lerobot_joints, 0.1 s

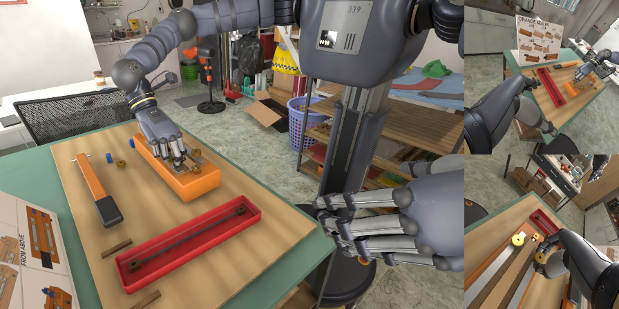R joints 82 36 -98 74 123 -60 -71, 563 -133 98, -1 -1 -100, -11 99 -1, 19, tips 15 29 124, 23 63 125, 6 63 125, -10 40 61, -21 40 55. L joints 34 50 -7 86 102 -89 20, 517 297 256, -36 -74 -57, -93 31 18, 96, tips 15 12 123, 21 -106 124, 4 -106 125, -13 -107 122, -28 -104 102. Torso joints 730. Base. Camera 766 371 441, -52 -67 -54, -78 63 -3
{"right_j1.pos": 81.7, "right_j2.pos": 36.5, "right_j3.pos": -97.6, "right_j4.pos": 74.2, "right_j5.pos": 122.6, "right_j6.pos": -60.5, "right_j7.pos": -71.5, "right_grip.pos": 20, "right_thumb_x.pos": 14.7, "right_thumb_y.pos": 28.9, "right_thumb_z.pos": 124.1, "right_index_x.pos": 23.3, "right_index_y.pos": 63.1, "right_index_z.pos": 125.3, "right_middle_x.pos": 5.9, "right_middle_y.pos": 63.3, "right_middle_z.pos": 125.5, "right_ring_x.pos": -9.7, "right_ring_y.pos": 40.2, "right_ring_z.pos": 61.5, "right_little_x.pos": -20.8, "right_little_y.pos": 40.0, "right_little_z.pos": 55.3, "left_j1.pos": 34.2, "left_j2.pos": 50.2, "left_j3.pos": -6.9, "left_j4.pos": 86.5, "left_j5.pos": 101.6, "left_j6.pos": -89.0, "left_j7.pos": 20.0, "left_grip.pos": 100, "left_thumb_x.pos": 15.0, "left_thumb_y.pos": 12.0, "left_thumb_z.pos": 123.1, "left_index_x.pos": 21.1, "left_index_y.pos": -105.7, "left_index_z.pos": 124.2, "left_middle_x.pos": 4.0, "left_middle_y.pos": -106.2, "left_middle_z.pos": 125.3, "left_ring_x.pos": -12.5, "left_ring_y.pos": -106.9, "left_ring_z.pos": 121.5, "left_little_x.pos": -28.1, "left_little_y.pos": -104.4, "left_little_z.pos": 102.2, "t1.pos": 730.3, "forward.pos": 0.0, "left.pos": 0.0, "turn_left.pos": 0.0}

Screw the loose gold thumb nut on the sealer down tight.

{"right_j1.pos": 86.8, "right_j2.pos": 41.9, "right_j3.pos": -105.8, "right_j4.pos": 86.3, "right_j5.pos": 115.0, "right_j6.pos": -42.1, "right_j7.pos": -44.5, "right_grip.pos": 4, "right_thumb_x.pos": 16.8, "right_thumb_y.pos": 40.6, "right_thumb_z.pos": 120.9, "right_index_x.pos": 22.4, "right_index_y.pos": 57.5, "right_index_z.pos": 124.0, "right_middle_x.pos": 5.6, "right_middle_y.pos": 55.4, "right_middle_z.pos": 122.2, "right_ring_x.pos": -9.7, "right_ring_y.pos": 40.2, "right_ring_z.pos": 58.5, "right_little_x.pos": -20.8, "right_little_y.pos": 40.0, "right_little_z.pos": 53.4, "left_j1.pos": 34.5, "left_j2.pos": 50.2, "left_j3.pos": -6.9, "left_j4.pos": 86.5, "left_j5.pos": 101.6, "left_j6.pos": -89.1, "left_j7.pos": 20.2, "left_grip.pos": 100, "left_thumb_x.pos": 15.0, "left_thumb_y.pos": 12.0, "left_thumb_z.pos": 123.1, "left_index_x.pos": 21.1, "left_index_y.pos": -105.6, "left_index_z.pos": 124.2, "left_middle_x.pos": 4.0, "left_middle_y.pos": -106.2, "left_middle_z.pos": 125.3, "left_ring_x.pos": -12.6, "left_ring_y.pos": -106.9, "left_ring_z.pos": 121.5, "left_little_x.pos": -28.2, "left_little_y.pos": -104.4, "left_little_z.pos": 102.2, "t1.pos": 728.5, "forward.pos": 0.0, "left.pos": 0.0, "turn_left.pos": 0.0}
